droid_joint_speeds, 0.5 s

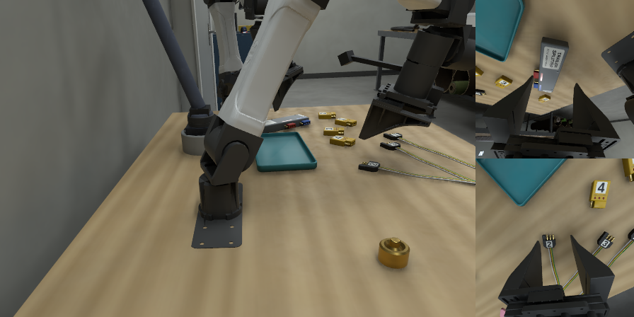R joints 20 29 84 78 78 46, 341 -130 73, -24 13 -96, 46 89 0, 56. L joints 63 -13 126 71 110 92, 163 136 73, 27 22 -94, -48 87 6, 75. Camera 109 -791 282, -3 93 -37, 100 2 -5

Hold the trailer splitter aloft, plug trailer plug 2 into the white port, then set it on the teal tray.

[-0.24, 0.13, 0.00, -0.05, -0.08, -0.07, 0.26, 0.01, 0.02, 0.04, -0.03, 0.01, 0.03, 0.00]
